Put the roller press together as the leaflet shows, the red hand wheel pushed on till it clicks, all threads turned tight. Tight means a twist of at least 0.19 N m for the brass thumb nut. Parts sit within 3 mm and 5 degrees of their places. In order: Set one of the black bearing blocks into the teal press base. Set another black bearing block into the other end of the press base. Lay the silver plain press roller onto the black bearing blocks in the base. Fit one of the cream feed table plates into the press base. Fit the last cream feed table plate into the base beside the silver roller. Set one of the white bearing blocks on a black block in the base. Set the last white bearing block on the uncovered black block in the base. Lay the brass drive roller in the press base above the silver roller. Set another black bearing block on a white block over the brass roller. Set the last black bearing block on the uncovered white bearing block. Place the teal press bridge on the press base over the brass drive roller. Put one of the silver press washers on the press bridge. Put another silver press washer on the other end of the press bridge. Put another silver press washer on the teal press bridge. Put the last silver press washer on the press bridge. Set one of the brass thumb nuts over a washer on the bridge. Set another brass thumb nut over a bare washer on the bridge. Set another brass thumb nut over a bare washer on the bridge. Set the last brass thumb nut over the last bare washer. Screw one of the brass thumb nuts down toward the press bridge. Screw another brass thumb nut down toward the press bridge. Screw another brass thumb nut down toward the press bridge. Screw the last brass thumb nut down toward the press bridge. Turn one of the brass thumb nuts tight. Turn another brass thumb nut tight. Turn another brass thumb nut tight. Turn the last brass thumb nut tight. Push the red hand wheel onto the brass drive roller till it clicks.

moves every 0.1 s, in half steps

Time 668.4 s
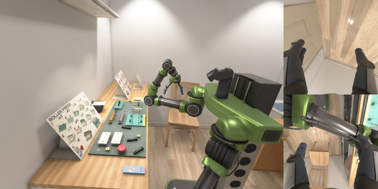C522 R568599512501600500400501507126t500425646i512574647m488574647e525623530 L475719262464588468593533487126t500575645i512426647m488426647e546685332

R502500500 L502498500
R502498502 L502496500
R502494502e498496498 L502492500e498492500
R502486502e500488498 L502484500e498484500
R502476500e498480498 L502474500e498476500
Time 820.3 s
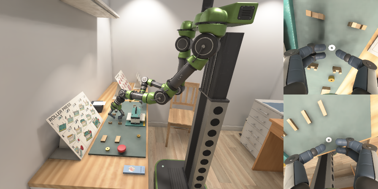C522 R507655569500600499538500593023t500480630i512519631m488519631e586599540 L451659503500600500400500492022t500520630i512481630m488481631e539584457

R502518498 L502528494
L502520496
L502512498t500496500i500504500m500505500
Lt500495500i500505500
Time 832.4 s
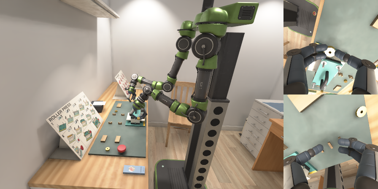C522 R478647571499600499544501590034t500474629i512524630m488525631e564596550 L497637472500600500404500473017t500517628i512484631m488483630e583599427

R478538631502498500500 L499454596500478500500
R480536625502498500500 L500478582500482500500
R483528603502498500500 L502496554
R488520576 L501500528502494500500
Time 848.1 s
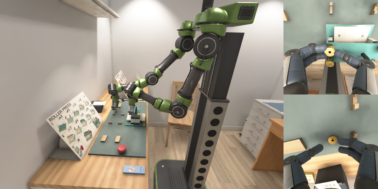C522 R444655539500600500482500402034t500474630i512525631m488525631e524575532 L485636486500600497513503599016t500517629i512483630m488483630e561597437

hold
hold
R506512496 L504508500
R508524494 L502516500t500497499i500502499m500503499
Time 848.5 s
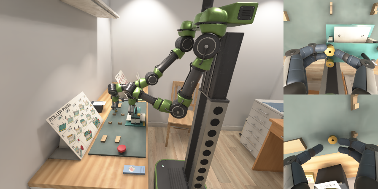C522 R444655539500600500482500402034t500474630i512525631m488525631e524575532 L485636486500600497513503599017t500517630i512483630m488483630e561597437

R506534492 Lt500499500i500501500m500501500
R506534494 L502508500t500501500i500499500m500499500
R504524496 Lt500502500i500498500m500498500
Rt500505500i500496500m500496500 L502496500t500504500i500496500m500496500
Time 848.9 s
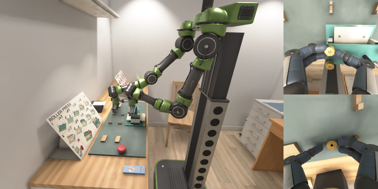C522 R445661538500600500482500402034t500474630i512525631m488525631e522573531 L485638486500600497513503599019t500518630i512482630m488482631e562597437

R504504500i500495500m500495500 L504480494500498500500t500505500i500495500m500495500
R504502500t500505500i500495500m500495500 L504464484500494500500i500497500
Rt500505500i500495500m500495500 L507468452500486500500i500499500
Rt500505500i500495500m500495500 L512486420502478502500t500501499
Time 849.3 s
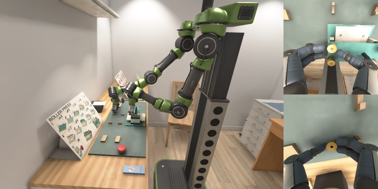C522 R445662538500600500482500402025t500479630i512521631m488521631e521573531 L485635484500600497512503599027t500522630i512478630m488478631e562597437

R502498500t500505500i500495500m500495500 L515514394502472502500
R504494498t500505500i500495500m500495500 L517534383504468502500
R514476496502496500500t500501499i500499499m500499499 L515546384502468502500
R528456491502490500500t500503498i500498499m500498499 L515550392502470502500
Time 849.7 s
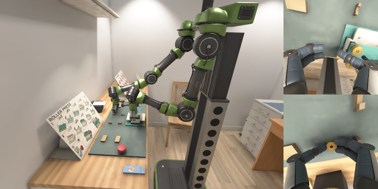C522 R445661538500600500482500402017t500483631i512517631m488517632e522574531 L487637469500600499497501600028t500523629i512478630m488477631e571599431

R554438482500480500500t500505496i500497497m500497497 L513544412502476502500
R577428474500470500500t500506497i500496498m500496498 L510534436500482502500
R597422467500462500500 L507522460500488500500
R607420463500458498500m500495498
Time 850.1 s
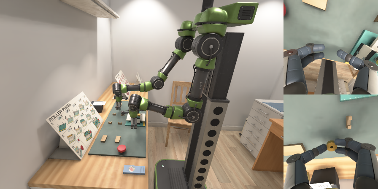C522 R454651534500600500496500400016t500484629i512517631m488517631e539586531 L488644455499600500483500599028t500523629i512478630m488477631e577599429

R609420461500456498500i500495498 L504504492
R611422461500456498500
R613426461500454498500
R617432459500452500500
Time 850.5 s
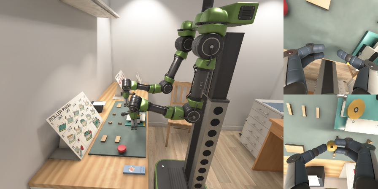C522 R469640528500600500516500401016t500484629i512517631m488517631e557594532 L489645453500600500482500598028t500523629i512478630m488477631e578599429

R621444456500450500500
R625458456500450500500
R613478461500456498500
R593494467500464498500
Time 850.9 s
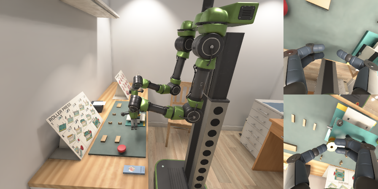C522 R489632521499600500544501410016t500484629i512517631m488517631e575598535 L489645453500600500482500598028t500523629i512478630m488477631e578599429

R561502478500476498500
hold
R514502496
hold
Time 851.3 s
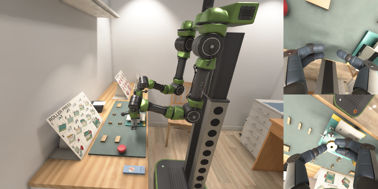C522 R497632518500600500553500415016t500484629i512517631m488517631e581599537 L489645454500600500482500598028t500523629i512478630m488477631e577599429

hold
hold
hold
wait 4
R508502504
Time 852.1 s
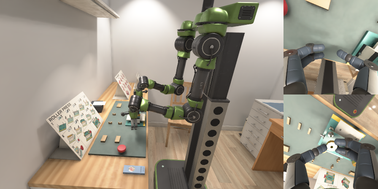C522 R497632518500600500553500415016t500484629i512517631m488517631e582599537 L489645454500600500482500598028t500523629i512478630m488477631e578599429

R514508508498498500500
R520512511496498498500
R520512513
R516510510
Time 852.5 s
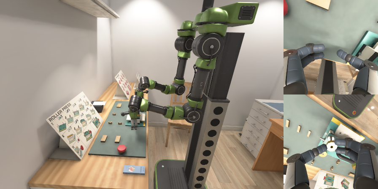C522 R499634520501600499554498416016t500484629i512517631m488517631e584599539 L489645454500600500482500598028t500523629i512478630m488477631e578599429

R508508506
R504508502
R502510502
R502510500
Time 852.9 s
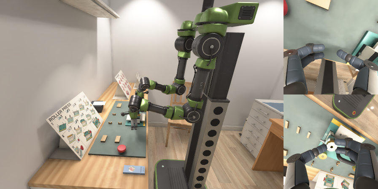C522 R500636520501600498554498416016t500484629i512517631m488517631e585599539 L489645453500600500482500598028t500523629i512478630m488477631e578599429

R504510500
hold
hold
hold
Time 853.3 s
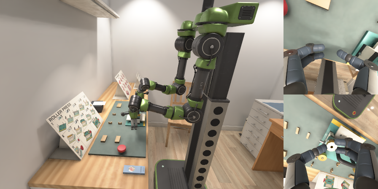C522 R500637520501600499554498416016t500484629i512517631m488517631e586599539 L489645454500600500482500598028t500523629i512478630m488477631e578599429

hold
R502508500 L502490512
R502516500t500503499i500496498m500496498 L501478526
Rt500501499i500499499m500499499 L499458550
Rt500499500i500501500m500501500 L500444568500498500500
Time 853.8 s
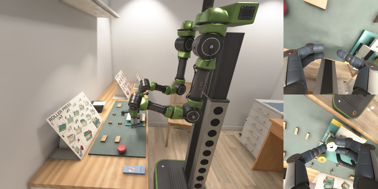C522 R500638520501600499554498416016t500483629i512517631m488517631e586599540 L489643456500600500482500598028t500523629i512478630m488477631e577599430

Rt500498500i500502500m500502500 L500434580
R502498502498500504500t500497500i500504500m500504500 L500434582500496500500
R504488502495504520500t500496500i500505500m500505500 L500442570
R506476502491512538500 L502458552
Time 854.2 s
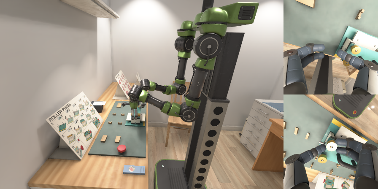C522 R500639520500600498554498416022t500481629i512519631m488520631e588599540 L488634467500600499481500598028t500523629i512478630m488477631e573599431

R504466506483538549500m500502500 L501472532
R502464508475566551500t500498500
R498472512465592543500
R496482512459606533500
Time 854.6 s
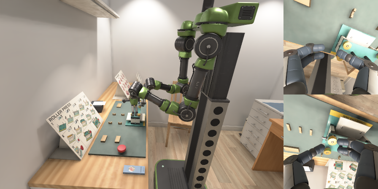C522 R499634521472596491528499404028t500477629i512522631m488522631e596598544 L488629473500600500480500598028t500523629i512478630m488477631e571599432

R494488514451612527500
R494492514445614524500
R496494514441612522500
R496494514435608522500
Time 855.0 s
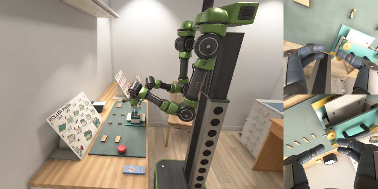C522 R498632523452587489471472409029t500477629i512522631m488522631e597598544 L488629473500600500480500598028t500523629i512478630m488477631e571599432

R496494516431606518500
R494494516426604514500
R494492516424604506500
R492492514422602498500
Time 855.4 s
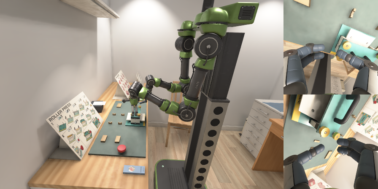C522 R496631525438577489434440454029t500477629i512522631m488522631e601598543 L488629473500600500480500598028t500523629i512478630m488477631e571599432

R492492514422600490500
R490492514422600486500
R490494514425600478500
R490494514427602472500
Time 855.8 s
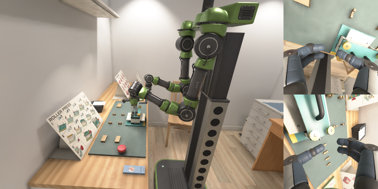C522 R495630527437577491424439521029t500477629i512522631m488522631e600598540 L488629473500600500480500598028t500523629i512478630m488477631e571599432

R490494512431602466500
R490494512435604462500
R490494512439606460500
R490496512445608458500
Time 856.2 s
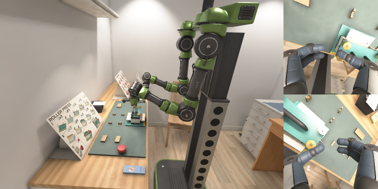C522 R493630530448586495444470577029t500477629i512522631m488522631e595599539 L488629473500600500480500598028t500523629i512478630m488477631e571599432

R490494510449610457500
R490496510457608457500
R492496508471590459500
R494496504483568458500
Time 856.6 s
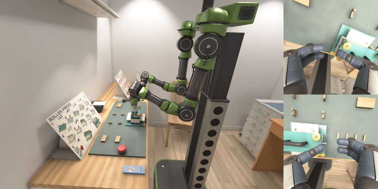C522 R491630531465594498487498599029t500477629i512522631m488522631e591599539 L488629473500600500480500598028t500523629i512478630m488477631e571599432

R494496502491550456500
R494496502495540456500
R494498502497536460500
R496498502499530466500
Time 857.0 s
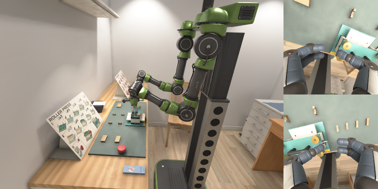C522 R491629532490599499519502598029t500477629i512522631m488522631e582599540 L488629473500600500480500598028t500523629i512478630m488477631e571599432

R500498500501522478500
hold
R502498500
hold
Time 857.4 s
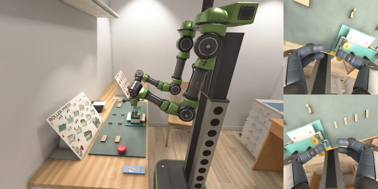C522 R491629532500600500528500596029t500477629i512522631m488522631e578599540 L488629473500600500480500598028t500523629i512478630m488477631e571599432

hold
hold
Lt500502503i500498503m500499502
Lt500514511i500487511m500488510
Lt500532517i500468517m500469516
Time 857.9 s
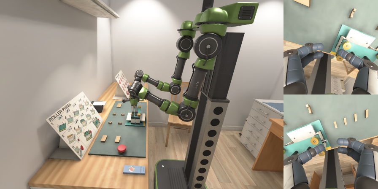C522 R490629532500600501528500596029t500477629i512522631m488522631e578599540 L488629473500600500480500598034t500526633i512475634m488475634e571599432

Lt500544514i500460514m500460514
Lt500538506i500464507m500464507
hold
Lt500510498i500487498m500487498
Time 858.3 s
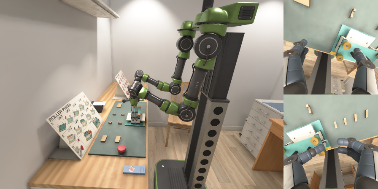C522 R490629532500600501528500596029t500477629i512522631m488522631e578599540 L488629473500600500480500598125t500573646i512431648m488431648e571599432

hold
Lm500496499
Rt500498502i500502502m500501502
Rt500487511i500512510m500512510
Rt500468518i500531517m500531517
